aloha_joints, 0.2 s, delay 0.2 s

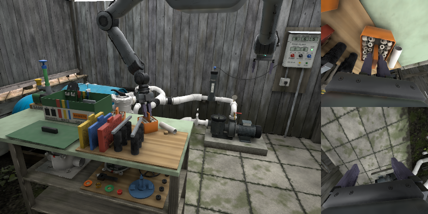R joints 27 2 3 72 1 -99 -4, 583 -279 1158, 0 0 -100, 0 100 0, 94. L joints -11 61 -70 99 -21 -21 -34, 10 286 943, -20 -28 -94, 81 -58 0, 19. Torso joints 787. Base. Camera -905 -215 1373, 85 39 -35, 42 -91 2
[-0.192, 1.073, -1.227, 1.726, -0.373, -0.362, -0.587, 0.20, 0.471, 0.028, 0.049, 1.253, 0.014, -1.725, -0.071, 1.00, 0.787, 0.000, 0.000, 0.000]

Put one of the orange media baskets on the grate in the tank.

[-0.198, 1.099, -1.223, 1.766, -0.375, -0.374, -0.576, 0.09, 0.471, 0.027, 0.049, 1.252, 0.014, -1.724, -0.070, 1.00, 0.787, 0.000, 0.000, 0.000]
